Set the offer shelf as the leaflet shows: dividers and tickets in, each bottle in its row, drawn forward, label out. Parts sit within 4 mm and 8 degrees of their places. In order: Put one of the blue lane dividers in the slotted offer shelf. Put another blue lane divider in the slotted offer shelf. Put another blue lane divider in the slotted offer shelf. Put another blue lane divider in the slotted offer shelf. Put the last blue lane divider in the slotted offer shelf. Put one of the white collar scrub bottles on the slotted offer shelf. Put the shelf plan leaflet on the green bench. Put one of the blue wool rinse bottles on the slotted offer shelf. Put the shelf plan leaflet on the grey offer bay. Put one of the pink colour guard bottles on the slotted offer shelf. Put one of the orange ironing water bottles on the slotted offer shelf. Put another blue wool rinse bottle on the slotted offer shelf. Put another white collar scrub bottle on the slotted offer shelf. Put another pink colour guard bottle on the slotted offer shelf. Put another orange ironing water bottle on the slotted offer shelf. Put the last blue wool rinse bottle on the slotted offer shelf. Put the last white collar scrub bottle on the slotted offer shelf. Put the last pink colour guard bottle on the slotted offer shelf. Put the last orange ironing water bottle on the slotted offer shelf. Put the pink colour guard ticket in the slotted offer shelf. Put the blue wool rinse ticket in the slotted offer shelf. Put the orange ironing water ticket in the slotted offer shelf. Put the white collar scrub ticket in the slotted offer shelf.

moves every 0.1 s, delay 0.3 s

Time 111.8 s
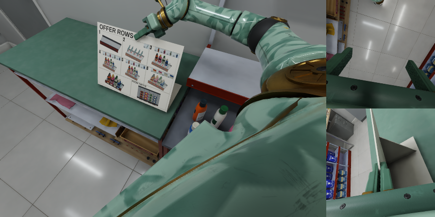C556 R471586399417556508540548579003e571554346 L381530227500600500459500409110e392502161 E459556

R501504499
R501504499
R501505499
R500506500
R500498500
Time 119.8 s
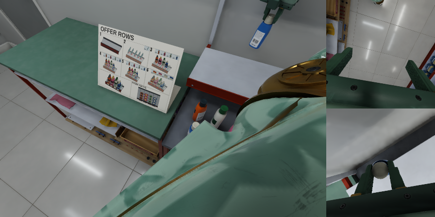C556 R610572410532591528567500426029e606526323 L381530227500600500459500409110e392502161 E459556

hold
hold
B498499496
B493496485
B486491469
B479487454
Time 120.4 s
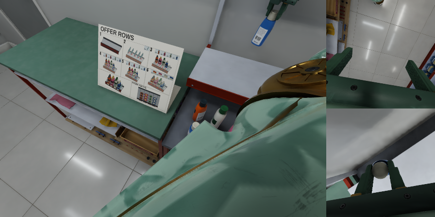C556 R610569409532591528566500424029e607524322 L381530227500600500459500409110e392502161 E459556

B474485443
B471484436
B469483432
B469483434
B473484441
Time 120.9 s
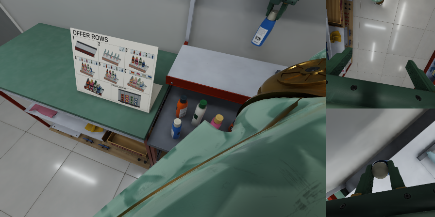C556 R610570409532591528566500424029e610524319 L381529226500600500459500409110e392502163 E459556

B478487451
B484490465
B492495482
hold
hold
